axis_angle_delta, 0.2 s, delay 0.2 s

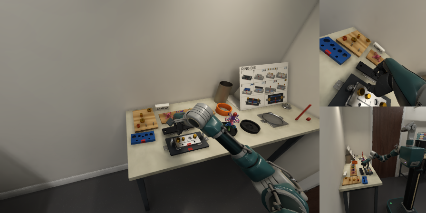R 526 -190 74, 3 3 -100, 100 9 3, 13, tips 15 27 125, 16 66 126, 7 44 73, -10 41 65, -22 40 59. Base. Head -11 38. Camera 136 -22 552, 77 -15 -62, -19 -98 0

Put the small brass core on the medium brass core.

position: 9.1 7.9 0.9; rotation: -0.13 0.12 0.98 5.9; gripper: 1.5; thumb: 0.0 -0.1 0.0; index: 0.0 0.2 0.0; middle: 0.0 -0.1 0.1; ring: 0.0 -0.1 0.1; little: 0.1 -0.1 0.1
base: 0.0 0.0 0.0
head: 0.1 0.0
